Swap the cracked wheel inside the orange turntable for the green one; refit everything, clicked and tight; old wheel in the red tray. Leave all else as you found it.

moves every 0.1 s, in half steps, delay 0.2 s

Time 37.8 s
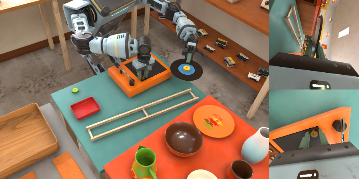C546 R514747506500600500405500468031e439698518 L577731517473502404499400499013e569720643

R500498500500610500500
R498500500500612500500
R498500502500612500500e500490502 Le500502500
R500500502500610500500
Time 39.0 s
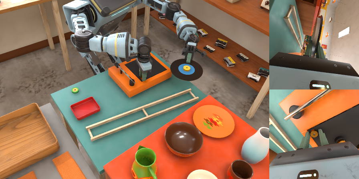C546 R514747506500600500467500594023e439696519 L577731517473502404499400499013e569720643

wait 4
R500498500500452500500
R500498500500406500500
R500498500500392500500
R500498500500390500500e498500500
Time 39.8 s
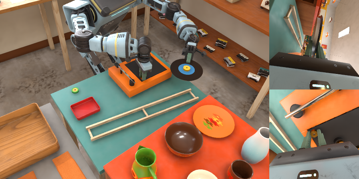C546 R514747506500600500453500588022e439696518 L577731517473502404499400499013e569720643

R500498500500390500500
R500498500500390500500
R500498500500390500500
R500498500500390500500
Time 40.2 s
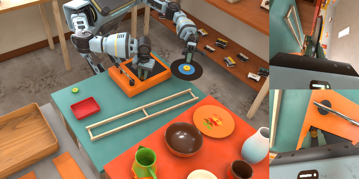C546 R514747506500600500401500515022e439697518 L577731517473501404499400499013e568719643

R500498500500388500500
R502498500500390500500e502500500
R502498500500390500500
R502498500500390498500
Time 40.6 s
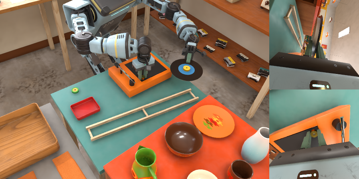C546 R514747506500600500423500437022e439699518 L577731517473502404499400499013e568719643

R502498500500388498500
R502498500500386498500
R502498502500388498500e498496498
R502498502500388498500
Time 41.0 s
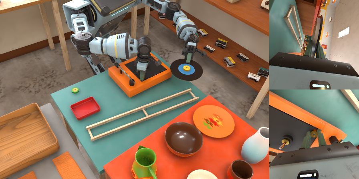C546 R514747506500600500484500401022e439700518 L577731517473502404499400499013e568719643

R502498502500390500500
R502498502500388500500
R502498502500388498500
R500498502500390498500
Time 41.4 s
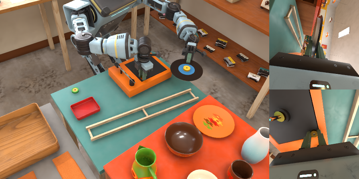C546 R514747505500600500571500429022e439700518 L577731517473502404499400499013e569720643

R500498502500388500500
R500500502500390500500e498498500
R500500502500390500500
R500500502500390500500
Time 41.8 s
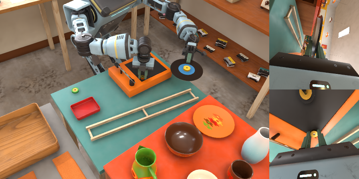C546 R514747505500600500600500506022e439701518 L577731517473502404499400499013e569720643

R500498502502390500500
R500498502500396500510
R500500502500434500509
hold
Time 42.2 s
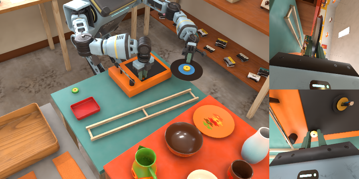C546 R514747505500600500571500570022e439701518 L577731517473502404499400499013e569720643

R498500500
R498498500500508500500
R498498500500542500500
R500500500500582500500e498494500
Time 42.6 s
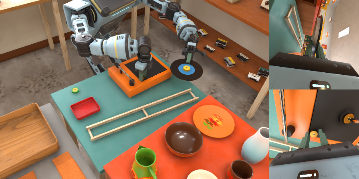C546 R514747506500600500548500588031e439702518 L577731517473502404499400499013e569720643

R500500500500600500500
R500498500500602500500
R500498502500604500500
R500500500500604500500e496492500
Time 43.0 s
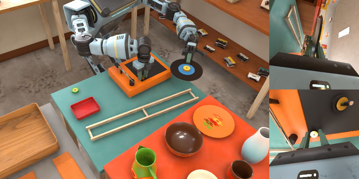C546 R514747506500600500584500554031e439701518 L577732517473502404500400498013e569720643

R500500500500602500500
R500498500500602500500
R498500500500602500500
R498500500500602500500
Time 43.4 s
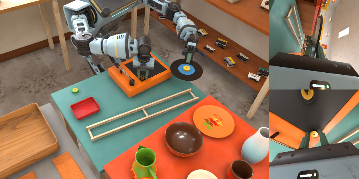C546 R514746506500600500598500479031e439700518 L577731517473502404499400499013e569720643

R500500500500602500500
R500500502500602500500
R500500502500604500500e498490500
R500500500500604500500
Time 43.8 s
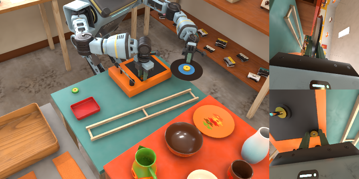C546 R514746505500600500556500417031e439700518 L577731517473502404499400499013e569720643

R500498500500604500500
R498502502500602500500
R500500500498602500500
R500498500498602500500
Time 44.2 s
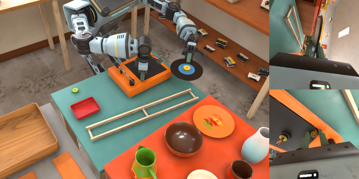C546 R514747506500600500471500404031e439699518 L577731517473502404499400499013e569720643

R500498500500602500500e496492502
R500500500500602500500
R500500500500602500500
R500500502500604500500
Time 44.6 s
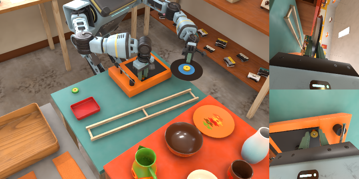C546 R514747505500600500413500451031e439698518 L577731517473502404499400499013e569720643

R498500500500604500500
R498498500500594500500e498488502
R500498500500558500500
R500498502
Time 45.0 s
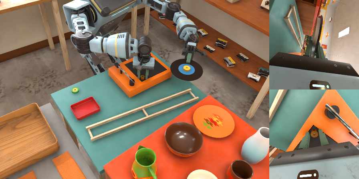C546 R514747506500600500402500518031e439698518 L577731517473502404499400499013e569720643

R500500502500502500500
R500500500500500500469
hold
hold
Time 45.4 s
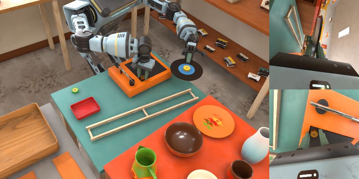C546 R514747506500600500410500543031e439696519 L577731517473502404499400499013e569720643

hold
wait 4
R500500500500454500500
R500498500500408500500
R500498500500390498500
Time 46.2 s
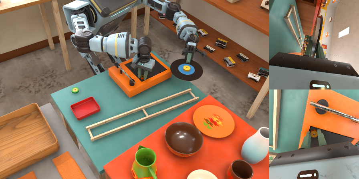C546 R514747506499600500410499543023e439696519 L577731517473502404499400499013e569720643

R500498502500388498500
R502498502500390500500
R502498502500390500500
R502496502500390498500e500496500
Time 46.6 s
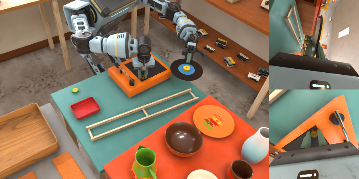C546 R514747506500600500409500459023e439698518 L577731517473502404499400499013e569720643

R500496502500388500500
R500496502500388500500
R500496502500388498500
R500496502500390498500
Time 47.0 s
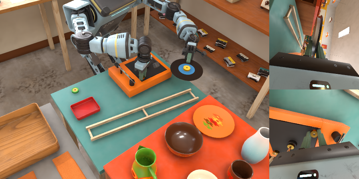C546 R514746506499600500459499409023e439698518 L577731517473501404499400499013e569719643

R500494502500390500500
R500494502500388500500
R500494502500388500500e500496500
R500494502500388500500
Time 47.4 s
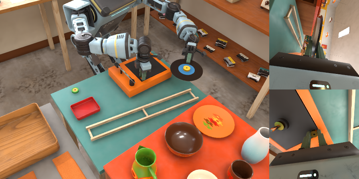C546 R514746506500600500541500409023e439700518 L577731517473502404499400499013e569720643

R500494502500388500500
R500492502500390500500
R500492502500390500500
R500492502500388500500
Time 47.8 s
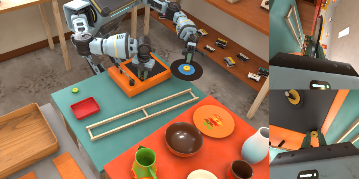C546 R514746506500600500598500480023e439701518 L577731517473502404499400499013e569720643

R500492502500390500500
R498492502500390500500e498494500
R498496502500398500500
R498500500500436502500
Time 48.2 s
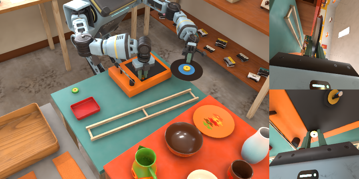C546 R514746506501600500586500551023e439701518 L577731517473502404499400499013e569720643

hold
R500502502500496500500
hold
hold
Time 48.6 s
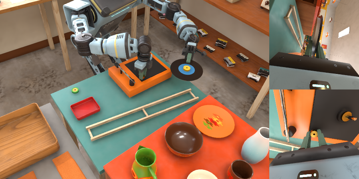C546 R514745506500600500552500585023e439701518 L577731517473502404499400499013e569720643

R500478502500510500500
R503456510500522500500
R514446533500550500500
R523454556500576500500e523466511
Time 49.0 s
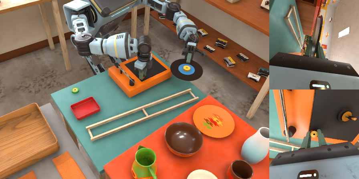C546 R514744506500600500554500584023e439700518 L577731517473502404499400499013e569720643

R533462573500588500500e522448518
R536468584500592500500e529450521
R539478590500590500500e537464522
R539488592502590500500e543474523
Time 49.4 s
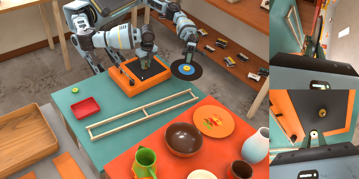C546 R520733519500600500592500540023e445690522 L577731517473502404499400499013e569720643

R541496592502590500500e543478525
R539504592502590500500
R539518590500590500500
R539532590500592500500
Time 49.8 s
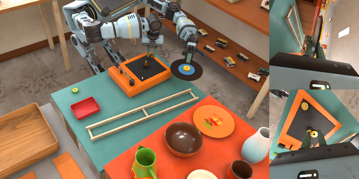C546 R528731536500600500598500482023e453685526 L577731517473502404499400499013e569720643

R536548582500586500500
R531564575500582498500e545508527
R525580558500572498500e535514520
R517590542502560500500
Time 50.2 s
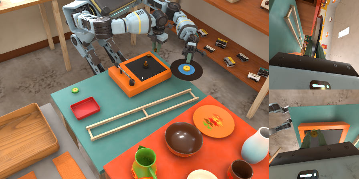C546 R537739557499600499560500420023e466685534 L577731517473502404499400499013e569720643

R509580523502542500500
R503566510500528498500
R500544504500514498500
R498530502
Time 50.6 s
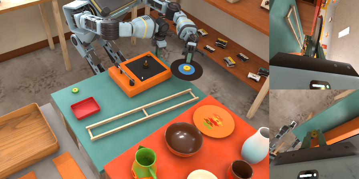C546 R540757565500600500524500403023e471692535 L577731517473502404499400499013e569720643

R500514502
R500504500
hold
hold
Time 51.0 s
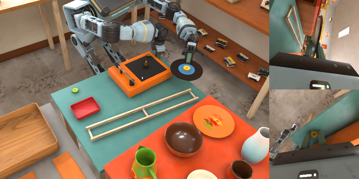C546 R540763565500600500520500402023e472693535 L577731517473502404499400499013e569720643

R500500500
hold
hold
hold
R500500500500500500513
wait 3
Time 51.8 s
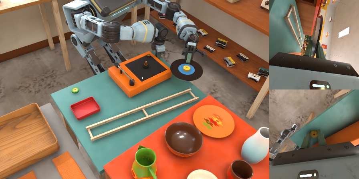C546 R540763565500600500520500402036e472694535 L577731517473502404499400499013e569720643

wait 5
R500478500
R498454500500502500500
R498430500500514500500
R496414498500530500500
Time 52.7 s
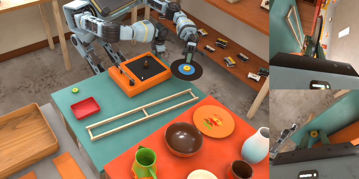C546 R541759565500600500520500402036e471691535 L577731517473502404499400499013e569720643

R493402495500550500500
R487400491500566502500e481438512
R483414488500582502500
R478430484500594500503
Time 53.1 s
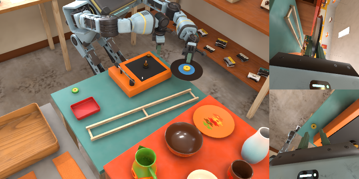C546 R540743565501600500498500400036e469684536 L577731517473502404499400499013e569720643

R476456483500596500500
R476474483500598500500
R474490485500598502500e475488491
R474500485500598502500e479496488
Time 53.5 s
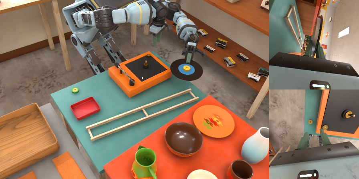C546 R534727561500600500429500429039e461672537 L577731517473502404499400499013e569720643

R476510483500598500500e476504483
R476518483500596500500e478508482
R478526484500596500500
R481528488500594500500
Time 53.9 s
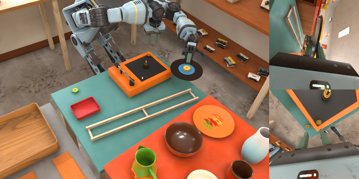C546 R530727558500600500401500487039e457671535 L577731517473502404499400499013e569720643

R485526492500578500500
R491522495500558500500
R496514498500532500500
R500504500
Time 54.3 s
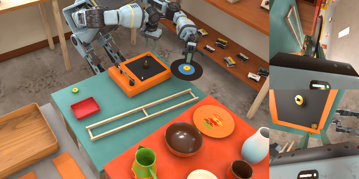C546 R525733555500600500414500551039e453671532 L577731517473502404499400499013e569720643

hold
hold
hold
hold
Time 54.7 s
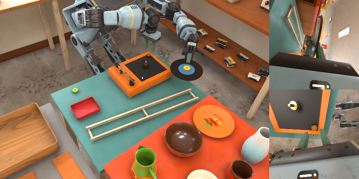C546 R525735555500600500422500563039e453671532 L577731517473502404499400499013e569720643

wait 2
R498520500500504500500
R498540500500506500500
R498548500500506500500
R498544500500504500500
R498532500
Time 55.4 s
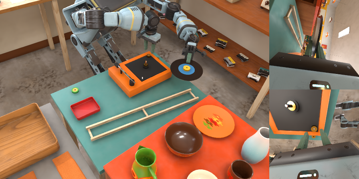C546 R525739555500600500424500565039e453673532 L577731517473502404499400499013e569720643

R498522500
R500512500
hold
hold
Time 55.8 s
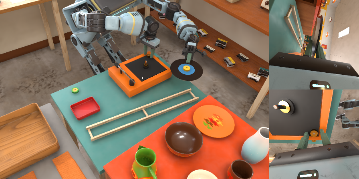C546 R525747555500600500425500566039e454676530 L577731517473502404499400499013e569720643

R500500502500500500461
hold
hold
R498498500
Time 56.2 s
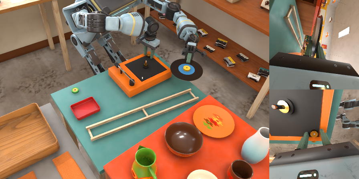C546 R525747555500600500425500566036e454676530 L577731517473502404499400499013e569720643

hold
hold
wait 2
R500498500500454500500
R500498500500408500500e501514494
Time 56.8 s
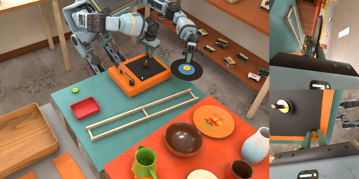C546 R525747555500600500425500566023e454676530 L577731517473502404499400499013e569720643

R500498500500390500500
R500498500500390500500
R500498500500388500500
R502498500500390500500
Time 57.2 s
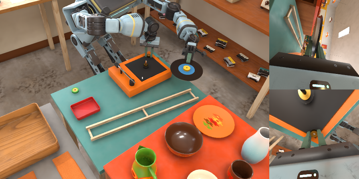C546 R525747555500600500400500496022e454681528 L577731517473502404499400499013e569720643

R502498500500390500500e504516496
R502498500500390500500
R502498500500388498500
R502498502500390498500e502514496
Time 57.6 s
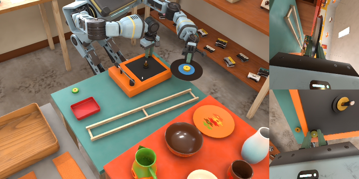C546 R525747555499600500428500430022e454684527 L577731517473502404499400499013e569720643

R504498502500388498500
R504498502500390498500
R504498502500390498500e502510498
R502498504500390498500
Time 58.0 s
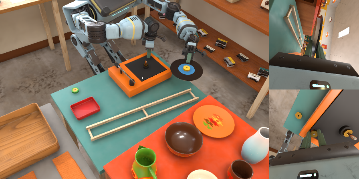C546 R525747555499600500504500400022e455688526 L577731517473502404499400499013e569720643

R502498504500388498500
R502498504500388500500
R502498504500388500500e502512498
R502498504502388498500
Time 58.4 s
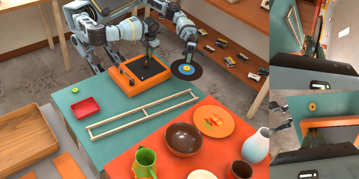C546 R525747555500600499576500435022e455691525 L577731517473502404499400499013e569720643

R501498506502388498500
R501498506500388500500e502506500
R501498506500388500500
R500498504500388500500
